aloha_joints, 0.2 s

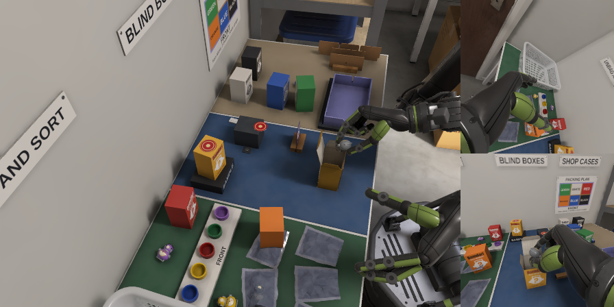R joints 26 1 -56 124 -47 -106 93, 458 -22 138, 71 22 -67, 55 -76 34, 8, tips 15 30 125, 16 63 126, 7 44 69, -10 41 61, -21 40 55. L joints 32 34 -13 134 10 -94 134, 528 256 257, 87 -44 -22, -35 -87 33, 96, tips 15 12 123, 21 -106 124, 4 -106 125, -13 -107 122, -28 -104 102. Torso joints 353. Base. Camera 731 529 789, -1 -66 -75, -99 10 -7
[0.562, 0.602, -0.232, 2.337, 0.169, -1.645, 2.344, 1.00, 0.015, 0.012, 0.123, 0.021, -0.106, 0.124, 0.004, -0.106, 0.125, -0.013, -0.107, 0.122, -0.028, -0.104, 0.102, 0.460, 0.018, -0.975, 2.166, -0.813, -1.844, 1.615, 0.09, 0.015, 0.030, 0.125, 0.016, 0.063, 0.126, 0.007, 0.044, 0.069, -0.010, 0.041, 0.061, -0.021, 0.040, 0.055, 0.353, 0.000, 0.000, 0.000]

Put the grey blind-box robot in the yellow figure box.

[0.562, 0.602, -0.232, 2.337, 0.168, -1.645, 2.344, 1.00, 0.015, 0.012, 0.123, 0.021, -0.106, 0.124, 0.004, -0.106, 0.125, -0.013, -0.107, 0.122, -0.028, -0.104, 0.102, 0.448, 0.036, -0.973, 2.154, -0.812, -1.815, 1.637, 0.00, 0.015, 0.036, 0.124, 0.015, 0.058, 0.125, 0.006, 0.044, 0.069, -0.010, 0.041, 0.061, -0.021, 0.040, 0.055, 0.353, 0.000, 0.000, 0.000]
